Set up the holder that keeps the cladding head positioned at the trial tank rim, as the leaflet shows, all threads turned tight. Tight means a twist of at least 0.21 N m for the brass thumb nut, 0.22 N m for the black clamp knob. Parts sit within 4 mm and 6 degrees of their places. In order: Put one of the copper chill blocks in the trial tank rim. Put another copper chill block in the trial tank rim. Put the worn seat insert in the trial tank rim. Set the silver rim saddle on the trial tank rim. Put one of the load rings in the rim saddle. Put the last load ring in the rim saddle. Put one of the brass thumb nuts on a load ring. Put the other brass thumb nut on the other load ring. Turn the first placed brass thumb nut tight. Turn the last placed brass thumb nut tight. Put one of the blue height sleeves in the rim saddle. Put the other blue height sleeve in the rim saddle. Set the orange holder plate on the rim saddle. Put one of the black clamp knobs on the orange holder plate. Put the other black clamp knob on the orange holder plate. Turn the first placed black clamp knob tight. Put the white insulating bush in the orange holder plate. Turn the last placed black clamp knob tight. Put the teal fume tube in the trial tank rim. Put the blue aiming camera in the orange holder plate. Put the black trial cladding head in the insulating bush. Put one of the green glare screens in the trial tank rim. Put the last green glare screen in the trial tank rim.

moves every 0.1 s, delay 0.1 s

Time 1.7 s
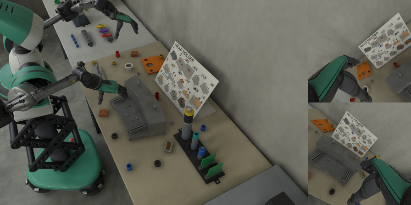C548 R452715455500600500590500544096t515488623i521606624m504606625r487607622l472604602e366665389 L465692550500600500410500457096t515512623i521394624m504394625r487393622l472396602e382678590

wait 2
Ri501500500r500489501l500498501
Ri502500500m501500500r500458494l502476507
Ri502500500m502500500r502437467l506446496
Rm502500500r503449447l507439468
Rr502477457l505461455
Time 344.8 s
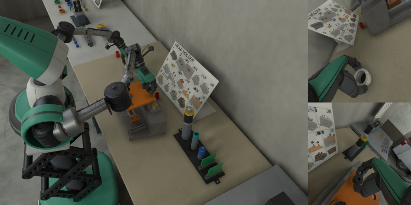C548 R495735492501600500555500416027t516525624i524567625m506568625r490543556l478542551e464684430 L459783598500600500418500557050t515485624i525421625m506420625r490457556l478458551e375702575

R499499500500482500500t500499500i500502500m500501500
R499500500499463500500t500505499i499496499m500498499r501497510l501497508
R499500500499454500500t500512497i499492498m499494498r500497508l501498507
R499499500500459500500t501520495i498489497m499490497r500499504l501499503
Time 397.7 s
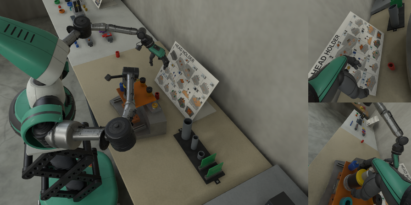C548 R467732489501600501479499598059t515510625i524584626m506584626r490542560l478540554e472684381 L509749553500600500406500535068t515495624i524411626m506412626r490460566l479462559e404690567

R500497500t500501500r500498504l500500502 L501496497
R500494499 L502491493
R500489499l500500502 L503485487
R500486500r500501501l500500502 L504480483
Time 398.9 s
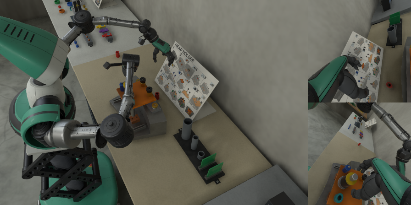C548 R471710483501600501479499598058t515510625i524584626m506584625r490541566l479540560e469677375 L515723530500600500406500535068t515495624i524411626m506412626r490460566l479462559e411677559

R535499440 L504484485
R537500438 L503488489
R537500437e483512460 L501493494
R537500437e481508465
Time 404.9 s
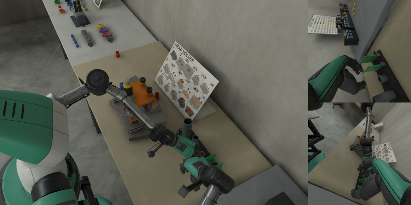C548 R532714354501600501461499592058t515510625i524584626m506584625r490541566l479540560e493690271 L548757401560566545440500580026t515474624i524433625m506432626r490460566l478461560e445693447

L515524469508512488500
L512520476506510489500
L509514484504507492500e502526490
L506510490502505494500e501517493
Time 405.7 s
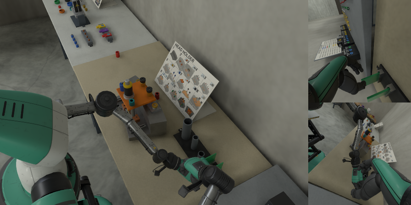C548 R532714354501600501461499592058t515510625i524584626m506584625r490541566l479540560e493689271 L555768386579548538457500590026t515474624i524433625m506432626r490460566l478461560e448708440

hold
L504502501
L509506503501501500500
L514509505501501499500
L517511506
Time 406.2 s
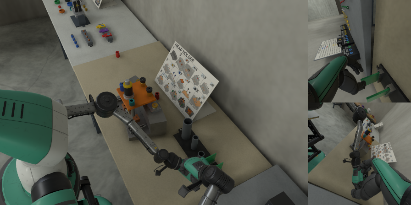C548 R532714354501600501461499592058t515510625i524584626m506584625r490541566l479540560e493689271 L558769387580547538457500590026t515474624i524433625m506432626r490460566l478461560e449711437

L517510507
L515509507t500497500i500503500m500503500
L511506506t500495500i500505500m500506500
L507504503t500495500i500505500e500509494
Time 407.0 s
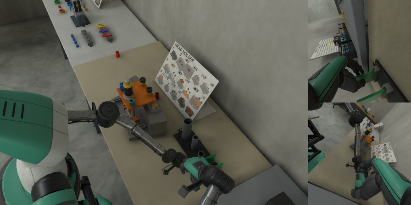C548 R532714354501600501461499592058t515510625i524584626m506584625r490541566l479540560e493689271 L566774390580547538458500591011t515467624i524441626m506442626r490460566l478461560e450717431

L500500500t500496500i500506500m500506500
Lt500496500i500506500m500505500
Lt500499500i500503500m500501499
Lt501492497i499503498m500504497r500500499l500499499
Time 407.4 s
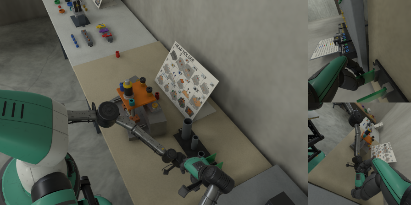C548 R532714354501600501461499592058t515510625i524584626m506584625r490541566l479540560e493689271 L566774390580546538458500591003t515464625i524447626m506447626r490460566l478461560e449717431

Lt502484494i498506497m500507496r500500497l501500497
Lt502479491i497509495m499509495l501499497
Lt502481492i498509496r500500497
L500498500t502481493i498510496m499510495r500500497l501500497
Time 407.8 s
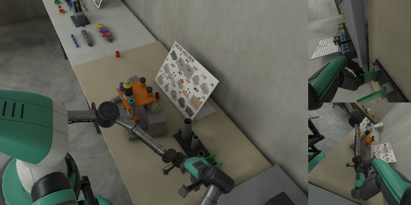C548 R532714354501600501461499592058t515510625i524584626m506584625r490541566l479540560e493689271 L566774390580547538458500591000t515462624i523447625m506447625r490460563l479460557e449717431

L500496500l500500498
L500492500r500500497l500500498e500497504
L500488500r500500497l500500498e500495505
L500484500e500490506
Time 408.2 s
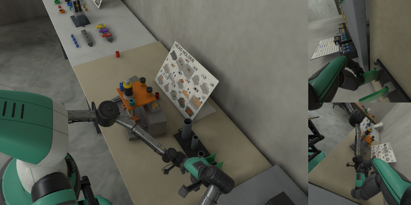C548 R532714354501600501461499592058t515510625i524584626m506584625r490541566l479540560e493690271 L566772390580547537458500591000t515462624i524447625m507448625r491460560l479460554e450716432

L499479500r500499497l500499498e501484506
L498475501
L498468503
L495463509i498509496r499499499l500499499
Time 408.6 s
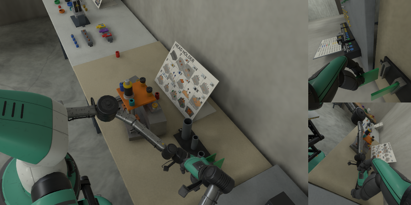C548 R532714354501600501461499592058t515510625i524584626m506584625r490541566l479540560e493689271 L566762390580546537458500591000t515462624i524447625m507448625r491459557l479459552e450708436

L490458518
L483456528499500501500
L477456539r500498499
L472459548
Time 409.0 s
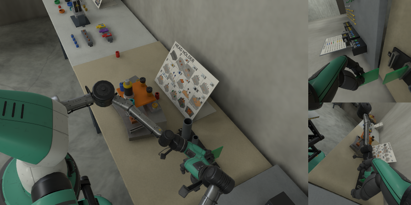C548 R532714354501600501461499592058t515510625i524584626m506584625r490541566l479540560e493689271 L560745401580547537458500591000t515462624i525448625m507448625r490458556l478459551e444693448

L469465553500500501500
L467471556499500502500e459463535
Re500499500 L466474557e457464529
L466474557e456466524
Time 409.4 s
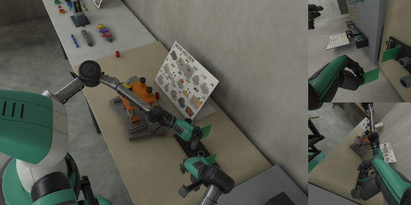C548 R532714354501600501461499592058t515510625i524584626m506584625r490541566l479540560e493689271 L547733423580548537458500591000t515462624i525448625m507448625r490457556l478459551e429679463

L465475557e455468519
L463475556499500502500e454467513
L461475554
L465477546
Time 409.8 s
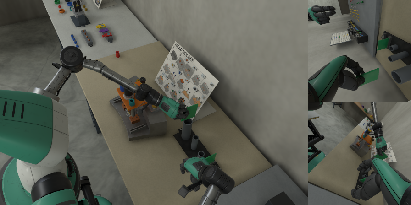C548 R532714354501600501461499592058t515510625i524584626m506584625r490541566l479540560e493689271 L533723445579549536458501591000t515462624i525448625m507448625r490457556l478459551e410667470

L472483534
L479488524
L482490520t503481492i497508497e480490500
L482489521e478499505
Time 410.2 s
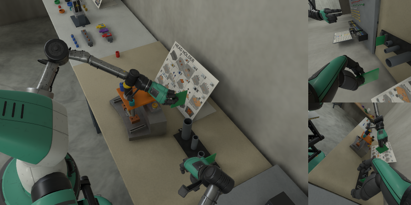C548 R532714354501600501461499592058t515510625i524584626m506584625r490541566l479540560e493689271 L524717457579550536458500591000t516462624i524447625m507448625r490457556l478459551e399661471

L477487524500500502500e471507510
L471485527e464513512
L467483531e460515511
L460480534499499501500e453523511
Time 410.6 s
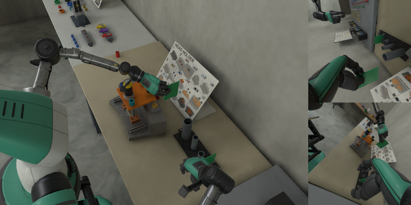C548 R532714354501600501461499592058t515510625i524584626m506584625r490541566l479540560e493689271 L513711468578551536458500591000t516461624i524446626m507448625r490457556l478459551e385665475

L453477537e449529509
L448476537499500501500e447539507
L446475536e454549505
L444475535500500502500e460553502
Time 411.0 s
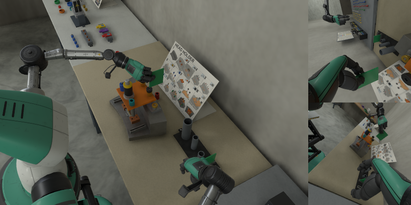C548 R532714354501600501461499592058t515510625i524584626m506584625r490541566l479540560e493689271 L494702482578551536458501591000t516461624i524446626m507448625r490457556l478459551e365681479

L441477535500499502500e467550497
L439483534499499502500e472544493
L438492532
L441507530500500502500e474533487
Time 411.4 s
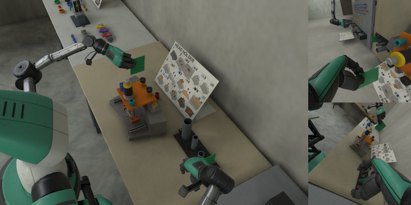C548 R532714354501600501461499592058t515510625i524584626m506584625r490541566l479540560e493689271 L470695496577553536457500590000t516461624i524446626m507448625r490457556l478459551e353700477

L444525529500500502500e475529484
L453542524
L463552519499500501500
L473562513e483527481
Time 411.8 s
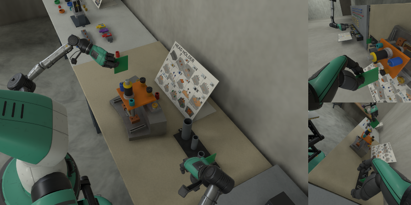C548 R532714354501600501461499592058t515510625i524584626m506584625r490541566l479540560e493689271 L451710507576554536457500590000t516461624i524446626m507448625r490457556l478459551e342712470

L480566510e486524482
L486567507500500501500e489520484
L489566505e492515487
L493560503500500501500e493505492
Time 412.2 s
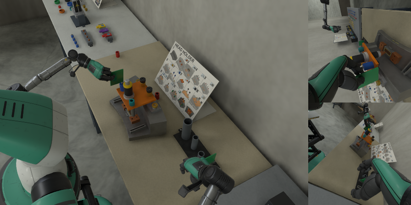C548 R532714354501600501461499592058t515510625i524584626m506584625r490541566l479540560e493689271 L445736510575555536457500590000t516461624i524446626m507448625r490457556l478459551e338721463

L495553502
L498544500
L499535500
L499526500
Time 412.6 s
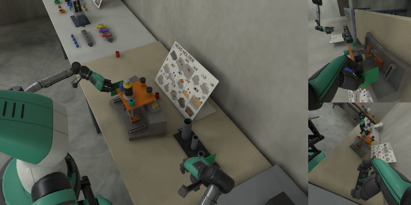C548 R532714354501600501461499592058t515510625i524584626m506584625r490541566l479540560e493689271 L443755511575556535457500590000t516461624i524446626m507448625r490457556l478459551e337722462

L499518500
L500510499
Lt501482493i497510496
hold
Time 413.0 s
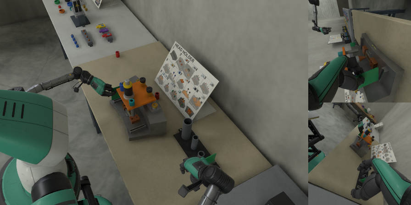C548 R532714354501600501461499592058t515510625i524584626m506584625r490541566l479540560e493689271 L443761511575556536457500590000t516461624i524446626m507448625r490457556l478459551e337722462

hold
L501500502501501500500
L503500504
L505500505502502500500e505491508
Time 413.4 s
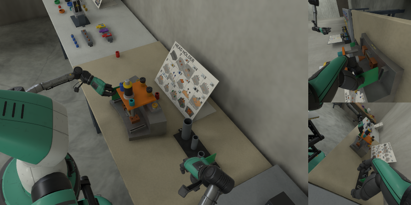C548 R532714354501600501461499592058t515510625i524584626m506584625r490541566l479540560e493689271 L444761511576555535458499591000t516462624i523446626m507448625r490457556l478459551e338722463

L506501505502502501500
L505501505502502501500
L504501504501502500500e505491507
L502501502e502490505
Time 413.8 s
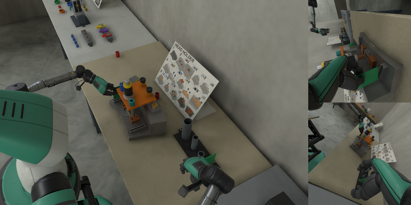C548 R532714354501600501461499592058t515510625i524584626m506584625r490541566l479540560e493689271 L446761513576555535461497592000t516462624i523446626m507448625r490457556l478459551e340718466

L500504500e500491503
L499505500
L500504500501500500500
L501504500e501495502
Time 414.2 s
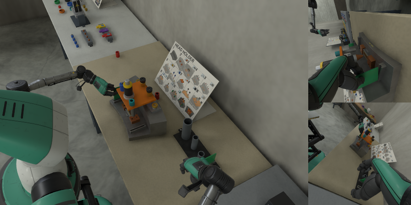C548 R532714354501600501461499592058t515510625i524584626m506584625r490541566l479540560e493689271 L446763514576555534461497592000t516462624i523446626m507448625r490457556l478459551e340716467

L501505500e501492503
L502504501e503493504
L502503502501500499500e502495503
L502502502
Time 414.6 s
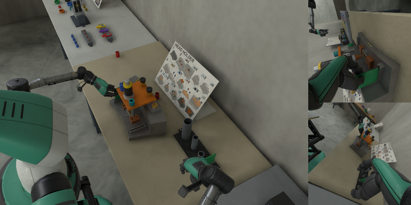C548 R532714354501600501461499592058t515510625i524584626m506584625r490541566l479540560e493689271 L447764514577554535461496592000t516462624i523446626m507448625r490457556l478459551e341713469

hold
hold
hold
L498500500
L496497499
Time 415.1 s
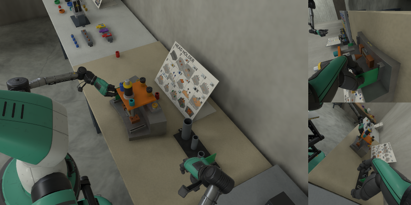C548 R532714354501600501461499592058t515510625i524584626m506584625r490541566l479540560e493689271 L447764514577553535461496592000t515462624i523446626m507448625r490457556l478459551e341713469

L492493496499500501500e492495495
L489489495e490493494
L490490494499500501500e491495494
L493492496e494497496
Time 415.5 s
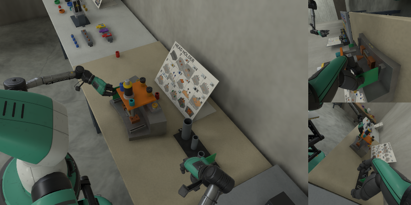C548 R532714354501600501461499592058t515510625i524584626m506584625r490541566l479540560e493689271 L443761512576555534461497592000t516462624i523446626m507448625r490457556l478459551e338711467

L497495498
hold
hold
hold
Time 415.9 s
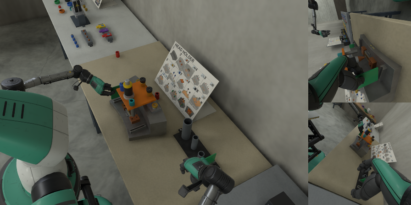C548 R532714354501600501461499592058t515510625i524584626m506584625r490541566l479540560e493689271 L442760512576555534461497592000t516462624i523446626m507448625r490457556l478459551e337711466

hold
L501500501
L504501502500499499500e503497503
L506503503500499498500e505495505
L506504503500499498500e505495505
L505503502500499498500e505496505
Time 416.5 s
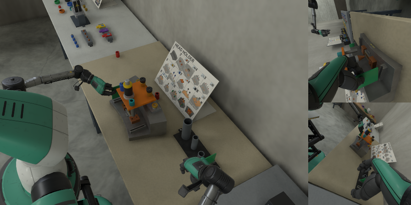C548 R532714354501600501461499592058t515510625i524584626m506584625r490541566l479540560e493689271 L444761513577554535460497592000t516462624i523446626m507448625r490457556l478459551e339709468

L504502501e504496504
L502502501e503496503
L501504500t501483493i499510496e503496503
L500505500e502497502
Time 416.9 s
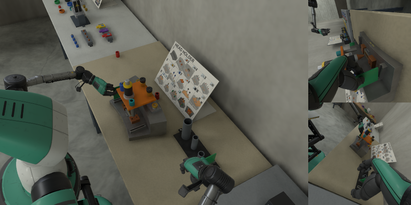C548 R532714354501600501461499592058t515510625i524584626m506584625r490541566l479540560e493689271 L446762513577553535459498591000t516462624i523446626m507448625r490457556l478459551e340707469

L500505500e502496502
L500504500t501482493i498508496e503496503
L501504500e503495503
L502504501501500499500e503495503
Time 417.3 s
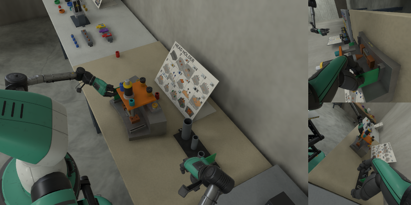C548 R532714354501600501461499592058t515510625i524584626m506584625r490541566l479540560e493689271 L446764513577552535459498591000t515462624i524447625m507448625r490457556l478459551e341706470

L503504502501500498500
hold
hold
hold
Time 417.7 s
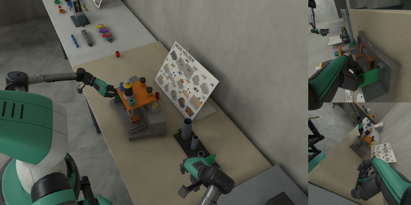C548 R532714354501600501461499592058t515510625i524584626m506584625r490541566l479540560e493689271 L447765513579550536459498591000t515462624i524447625m507448625r490457556l478459551e342705471

L498501500
L496499499
L492495497499500501500e492496495
L489491495499500502500
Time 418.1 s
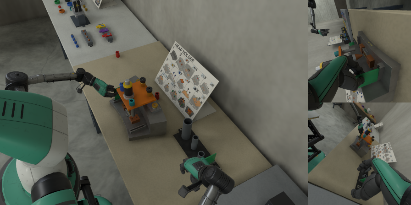C548 R532714354501600501461499592058t515510625i524584626m506584625r490541566l479540560e493689271 L446764513578550536459498591000t515462624i524447625m507448625r490457556l478459551e340705470

L489489495
L493491496
L496495498
L499499499
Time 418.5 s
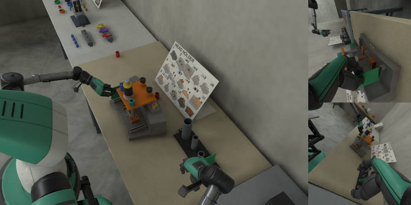C548 R532714354501600501461499592058t515510625i524584626m506584625r490541566l479540560e493689271 L442761511578552536459498591000t515462624i524447625m507448625r490457556l478459551e337704467

hold
hold
hold
L503500501500498497500
L506502503499497495500
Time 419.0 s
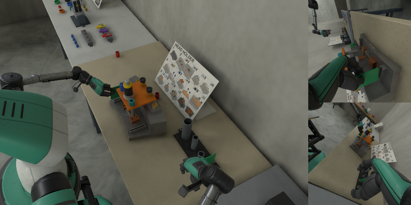C548 R532714354501600501461499592058t515510625i524584626m506584625r490541566l479540560e493689271 L442761511578552536459498591000t515462624i524447625m507448625r490457556l478459551e337704467

L507503503499496494500
L506502503499496495500
L503503502
L501504501
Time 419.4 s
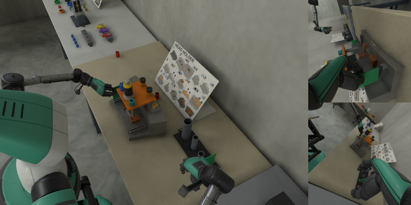C548 R532714354501600501461499592058t515510625i524584626m506584625r490541566l479540560e493689271 L445762513579547539455503589000t515462624i524447625m507448625r490457556l478459551e338705468

L500505500501500499500
L500505500
L500504500500500500500t502482493i498508497
L501504500
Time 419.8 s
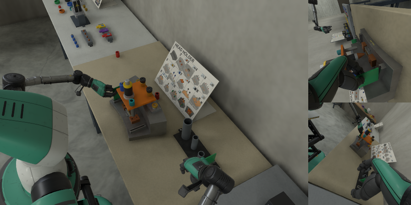C548 R532714354501600501461499592058t515510625i524584626m506584625r490541566l479540560e493689271 L445764513580546540454502589000t515462624i524447625m507448625r490457556l478459551e339705468

L502504501500500499500
L503503501501500498500e504495504
L502503501e504497503
Le502498502
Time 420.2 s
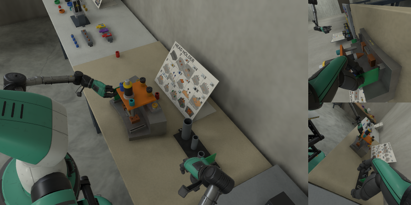C548 R532714354501600501461499592058t515510625i524584626m506584625r490541566l479540560e493689271 L446765513580544540455503589000t515462624i524447625m507448625r490457556l478459551e340704469

hold
hold
hold
L497501500
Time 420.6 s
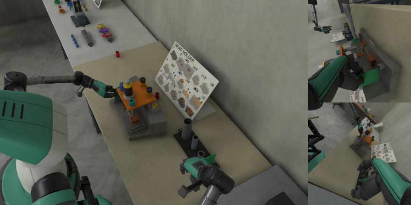C548 R532714354501600501461499592058t515510625i524584626m506584625r490541566l479540560e493689271 L446765513581544540455503589000t515462624i524447625m507448625r490457556l478459551e340704469

L495498499
L492494496499500501500t504482493m498511494
L490490495
L490490495500500501500
